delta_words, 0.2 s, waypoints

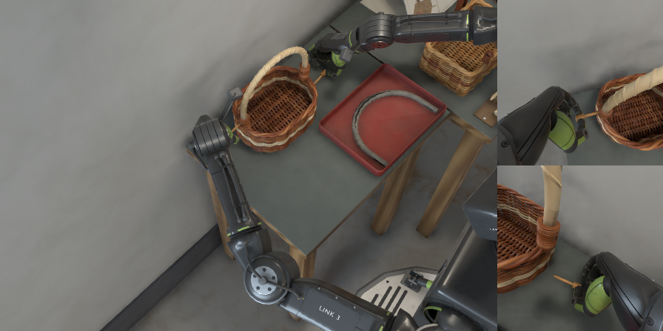R 132 1317 977, -16 97 -16, -75 -2 67, 9, tips 18 31 106, 18 65 107, 6 43 73, -10 40 65, -21 39 59. L -104 1234 736, 46 87 20, 74 -25 -62, 2, tips 18 -34 106, 19 -56 108, 6 -45 62, -10 -43 56, -22 -42 51. Camera 2088, -4 88 47, 100 5 0

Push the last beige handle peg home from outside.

R right 1 down 8 tipaway 0 open 3t500498501i500501501m500500501r500500501l500500500 L right 0 tipaway 0 close 2t501495498i501504498m500500500r500501500l501500500
